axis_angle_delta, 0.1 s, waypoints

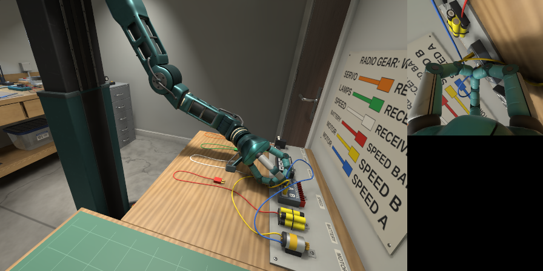R 626 -214 45, 75 -44 -49, 17 85 -50, 4, tips 0 -13 137, 4 3 133, -11 6 137. Base. Camera 457 -636 353, -12 90 -42, 99 15 5

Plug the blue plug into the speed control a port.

position: 0.0 0.0 -0.3; rotation: 0.25 0.94 0.24 0.1; gripper: 0.0; thumb: 0.0 0.6 -0.4; index: 0.0 0.0 0.0; middle: 0.8 -0.4 -0.5
base: 0.0 0.0 -0.1
